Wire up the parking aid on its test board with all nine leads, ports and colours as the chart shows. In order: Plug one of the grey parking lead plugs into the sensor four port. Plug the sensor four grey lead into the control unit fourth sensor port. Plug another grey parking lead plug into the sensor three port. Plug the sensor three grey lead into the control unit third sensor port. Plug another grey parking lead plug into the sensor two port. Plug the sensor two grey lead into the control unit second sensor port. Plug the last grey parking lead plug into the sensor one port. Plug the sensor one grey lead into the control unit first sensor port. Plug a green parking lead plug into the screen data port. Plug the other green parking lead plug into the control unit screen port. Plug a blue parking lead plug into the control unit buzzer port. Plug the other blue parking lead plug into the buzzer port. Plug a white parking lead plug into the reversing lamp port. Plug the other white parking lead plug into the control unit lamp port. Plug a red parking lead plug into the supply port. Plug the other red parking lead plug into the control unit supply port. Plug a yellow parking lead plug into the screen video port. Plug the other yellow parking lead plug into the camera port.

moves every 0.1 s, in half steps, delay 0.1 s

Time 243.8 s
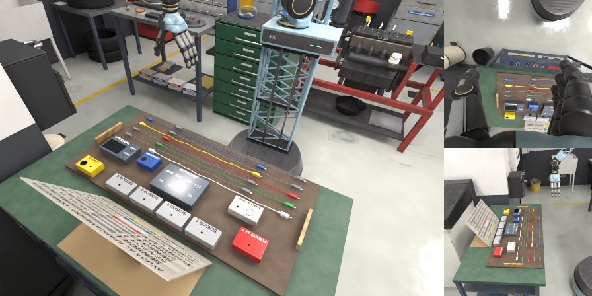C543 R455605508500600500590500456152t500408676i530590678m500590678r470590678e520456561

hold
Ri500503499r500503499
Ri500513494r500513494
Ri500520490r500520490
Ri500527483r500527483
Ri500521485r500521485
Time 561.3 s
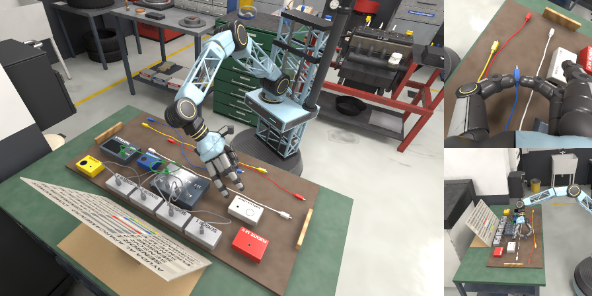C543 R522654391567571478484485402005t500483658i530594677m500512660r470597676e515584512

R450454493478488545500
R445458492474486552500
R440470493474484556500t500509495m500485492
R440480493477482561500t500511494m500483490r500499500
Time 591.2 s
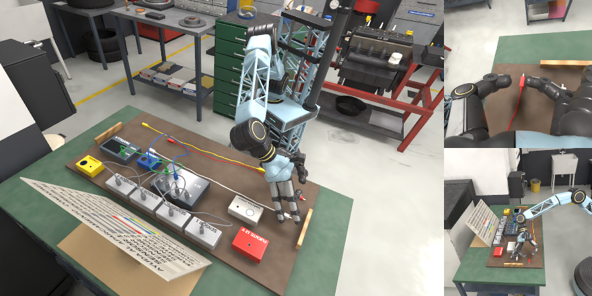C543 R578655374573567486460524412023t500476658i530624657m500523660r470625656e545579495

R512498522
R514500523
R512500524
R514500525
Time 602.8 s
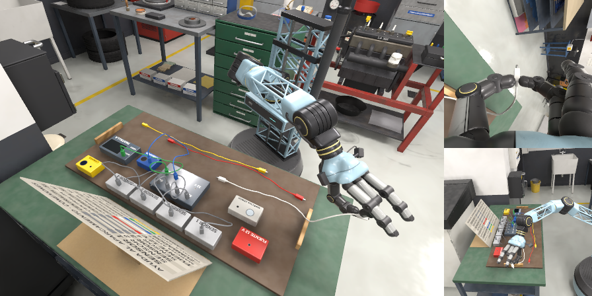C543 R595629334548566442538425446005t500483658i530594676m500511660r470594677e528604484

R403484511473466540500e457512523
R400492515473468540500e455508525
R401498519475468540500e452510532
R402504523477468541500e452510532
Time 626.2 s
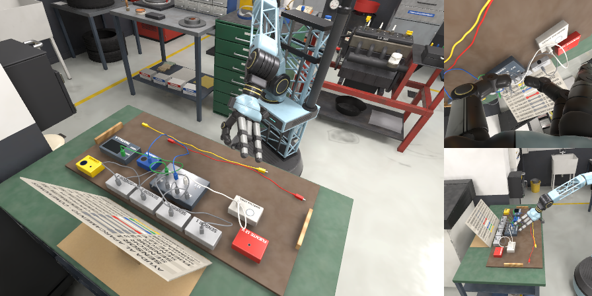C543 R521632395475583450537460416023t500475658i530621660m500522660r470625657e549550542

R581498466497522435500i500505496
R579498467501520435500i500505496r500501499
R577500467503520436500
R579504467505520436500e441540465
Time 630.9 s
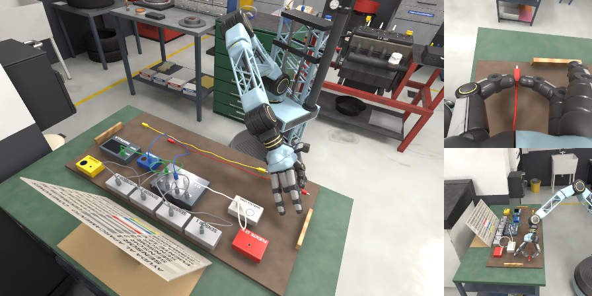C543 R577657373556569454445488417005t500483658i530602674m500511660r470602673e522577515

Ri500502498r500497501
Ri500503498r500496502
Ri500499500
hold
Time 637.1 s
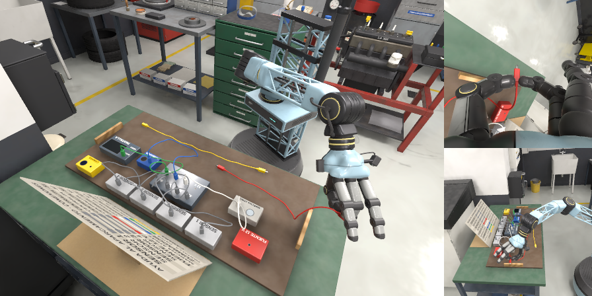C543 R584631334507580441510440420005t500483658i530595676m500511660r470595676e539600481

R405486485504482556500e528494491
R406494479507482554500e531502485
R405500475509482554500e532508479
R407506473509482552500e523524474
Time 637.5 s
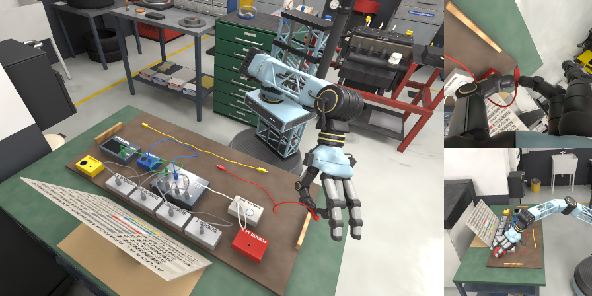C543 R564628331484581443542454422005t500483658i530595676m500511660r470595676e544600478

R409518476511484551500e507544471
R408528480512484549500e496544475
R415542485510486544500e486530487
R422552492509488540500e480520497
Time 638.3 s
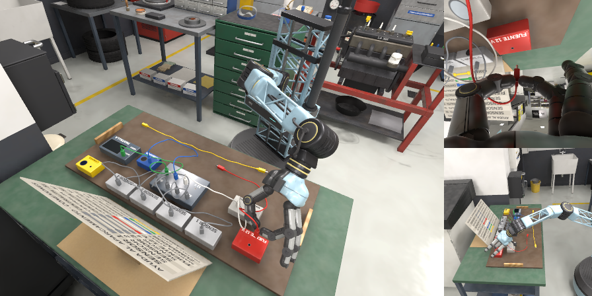C543 R532645326453571448571496430005t500483658i530595676m500511660r470595676e538611474

R498524500500500502500t500507497m500488493
R500512500i500499501r500499500
Rt500507496i500502500r500502500
hold
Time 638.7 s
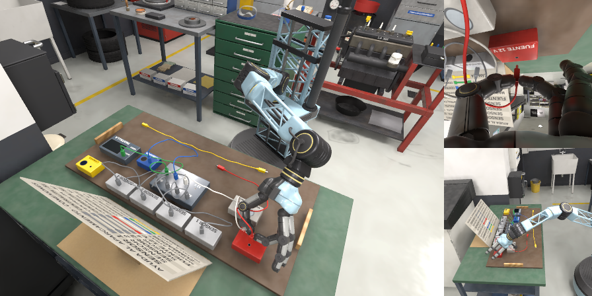C543 R531649326452570448571497430005t500483658i530592677m500511660r470591677e538612474

hold
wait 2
R502504502502500500500i500501499r500501499
R501512504504500503500
R502516502
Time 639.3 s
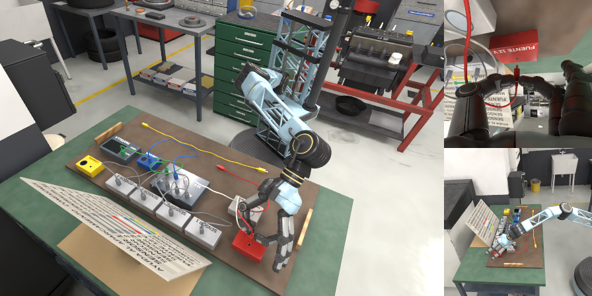C543 R531650326451571449571498430005t500483658i530594677m500511660r470594677e538612474

R500514500
R500512500
R500512502
R500512502
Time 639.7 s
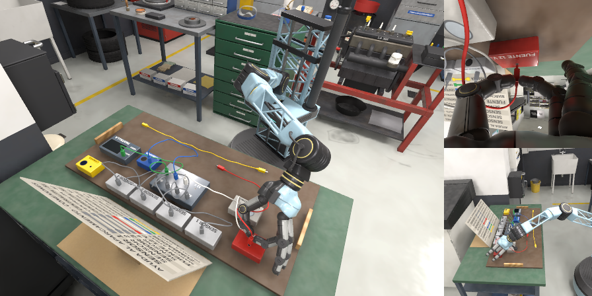C543 R532653326451571449571499430005t500483658i530594676m500511660r470594676e538613474

R500510500
R500508500t500509495m500486492
Rt500510495m500484491
R498506500t500512494m500481489
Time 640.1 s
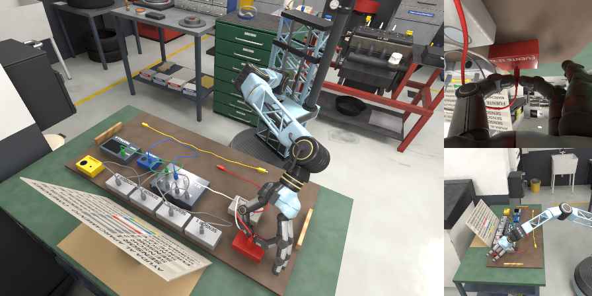C543 R532654327451571449571499430005t500483658i530594676m500511660r470594676e537613474

Rt500513493m500479487
Rt500515492m500477485
Rt500516490m500474482
hold
R498510500
R498514498
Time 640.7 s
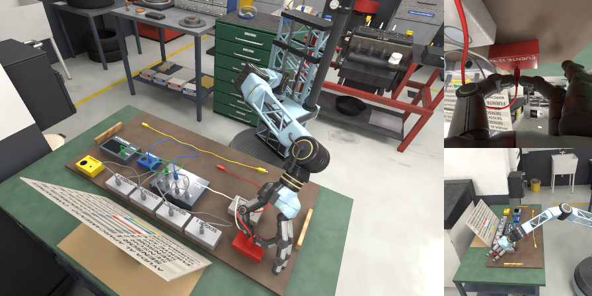C543 R532654327451571449571499430005t500483658i530594676m500511660r470594676e537613474

R496516497
R498518498
R498520500
R498522498
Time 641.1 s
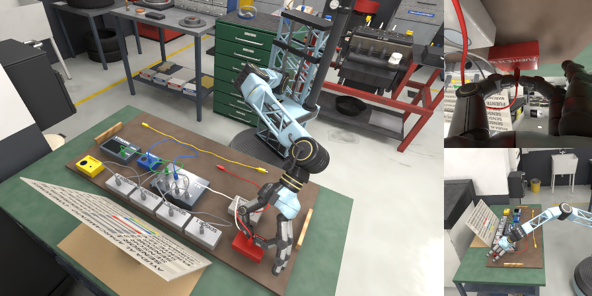C543 R532655327451570449571499430005t500483658i530594676m500511660r470594676e537613474

R496520497
hold
hold
R496514497
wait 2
R496508497t500514492i500503499m500477485r500503499
R496504497t500506496i500513493m500490492r500513493e496508499
R496502497t500496500i500524485m500505498r500519489
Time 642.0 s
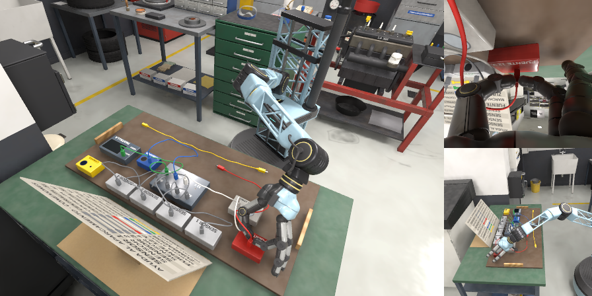C543 R532656327451571449571499430005t500483658i530596675m500511660r470596675e537614474

R500498500t500492502i500521487m500511500r500522486
R510480512t500491502i500514491m500512501r500519487
R524454527t500493500i500508494r500511492
R537426541t500498499i500505495m500503500r500505495e497452528
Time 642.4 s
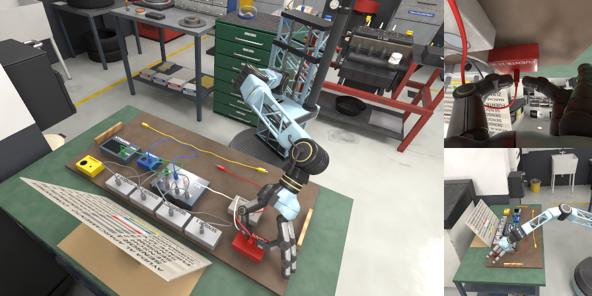C543 R533654328451571449571499430022t500476659i530621661m500521660r470622660e536611476

R544412550502498500500e500444533
R533408565513492506500m500499500r500501499e504440535
R515410576528486515500r500505496e508440536
R495436572541478519500i500501500r500505496e510458524
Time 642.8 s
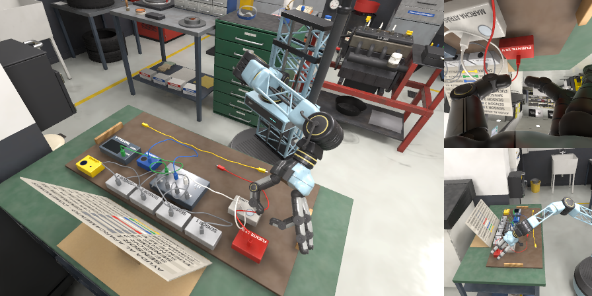C543 R540636339450571451574505433024t500475657i530624657m500522660r470621660e536598483

R481466562551472523500r500502498e512476510
R472488556555470522500e514490500
R472492554557468522500r500501499e515494497
R474494554557468520500e513498494
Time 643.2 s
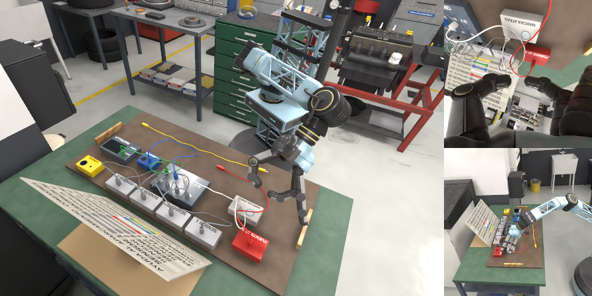C543 R536630353447578466582537457023t500475658i530625656m500522660r470623659e538594485

R474498552558468518500e514500492
R473498552558468514500e514502492
R473498552559466512500e514502492
R474500552559466510500e519494495
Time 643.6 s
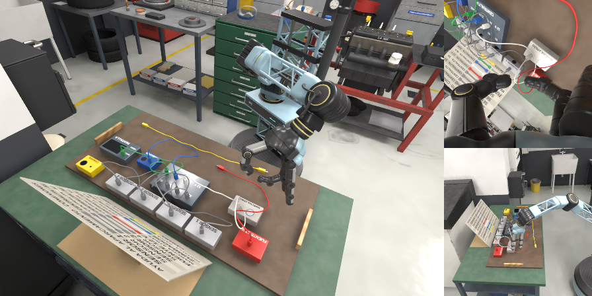C543 R531629364444581484582557497023t500475658i530625657m500522660r470623658e539594485

R474500552559466508500e530480501
R474502552558466506500e538470505
R474504552558466504500e540470505
R472510554559466500500e536476504
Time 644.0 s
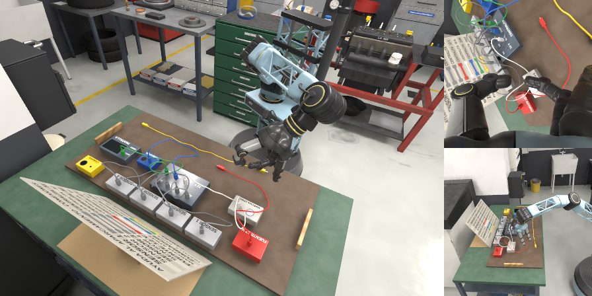C543 R526629375441581502574553540023t500475658i530625657m500522660r470623658e545588486

R472514554559468498500e522488500
R472522556560468496500e508496499
R472532556560468494500e502496502
R471550562560470492500e501492504
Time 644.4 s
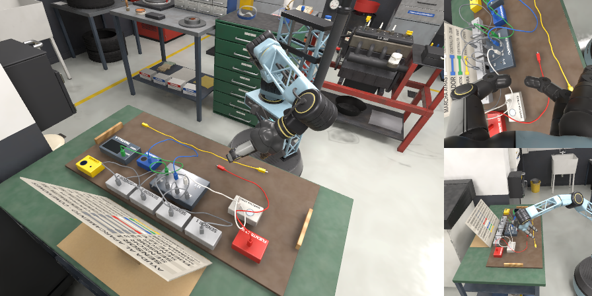C543 R521632385439577518562532571023t500475658i530625657m500522660r470623658e548586487

R470570564557472490500e499494506
R472586556546478490500e489500506
R478588547534484492500e479508502
R484578532521490494500
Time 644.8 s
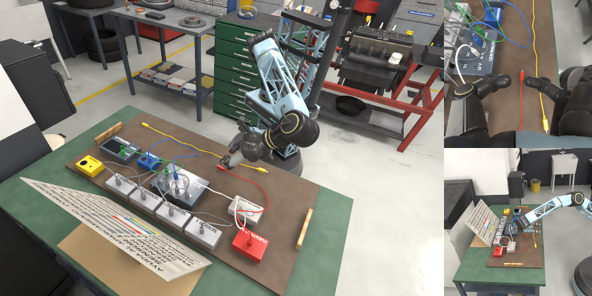C543 R514647399438570535545495589023t500475658i530625657m500522660r470623658e545585489

R490558521
R496532509502500498500
hold
hold
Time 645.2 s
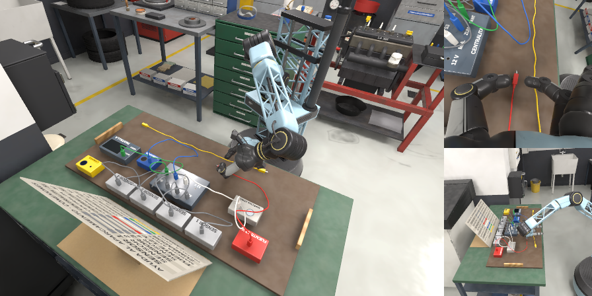C543 R512658403438568538542488590023t500475658i530625657m500522660r470623658e543586489

hold
hold
R498518500
R496536499500500498500
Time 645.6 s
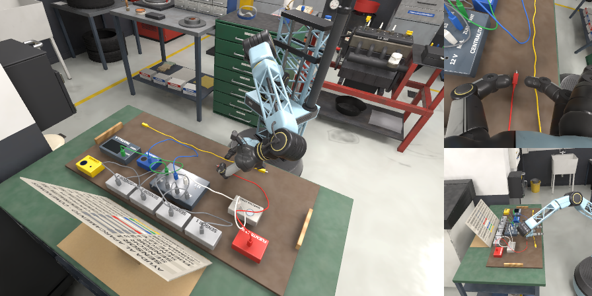C543 R512658403438569538542488590023t500475658i530625657m500522660r470623658e543586489

R494544499
R498536500
R500522500
R500510500500498500500
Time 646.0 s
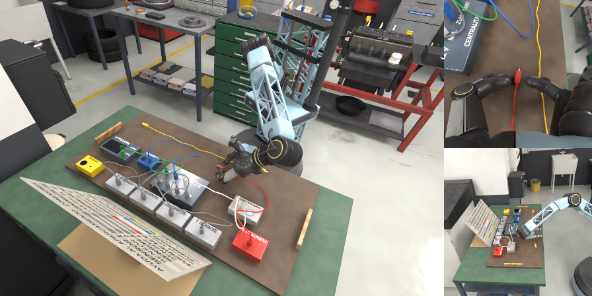C543 R512665402439569539542487590023t500475658i530625657m500522660r470623658e542589487

Rr500501499
Rr500501499
Rr500502498
Rt500500501
Rt500501500m500499500
Rt500505500m500495500r500501499
hold
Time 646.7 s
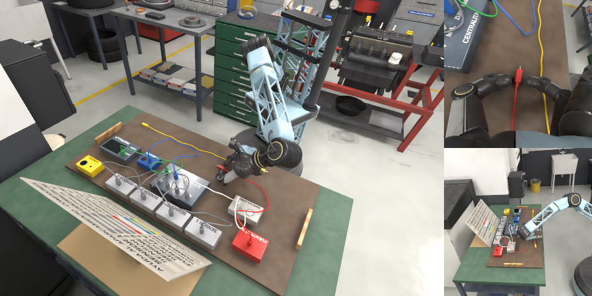C543 R512666402439569538542488590022t500476658i530625657m500521660r470624658e542589487

Rm500495500
Rt500503500m500495500
Rt500503500m500495500
Rt500503500m500495500
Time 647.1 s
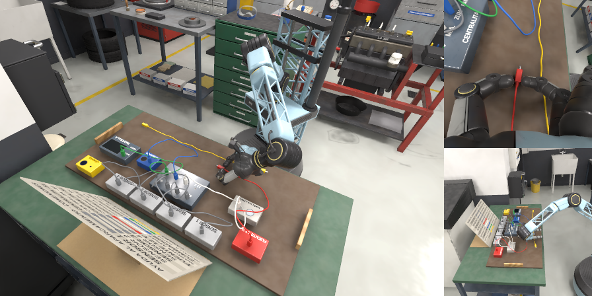C543 R512666402439569538542487590010t500481658i530625657m500514660r470623658e542589487

Rt500504500m500500501
R500500500t500502499m500496498r500501499
Rt500507496i500496503m500486492r500498502
Rt500512492i500492506m500478485r500494505
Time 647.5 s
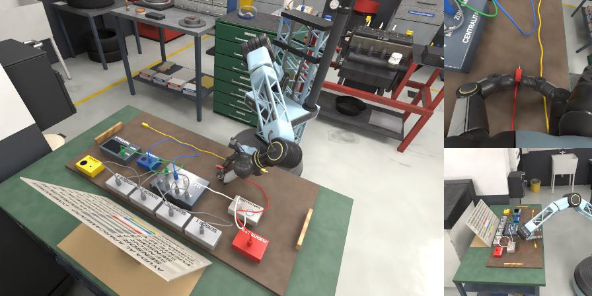C543 R512666402439569538542487590007t500483658i530624658m500513660r470623659e542589487

Rt500513491i500493506m500477484r500491508
R500500500t500515491i500492506m500476484r500491507
R500494500i500492506r500491507
R500488500i500492506r500490508
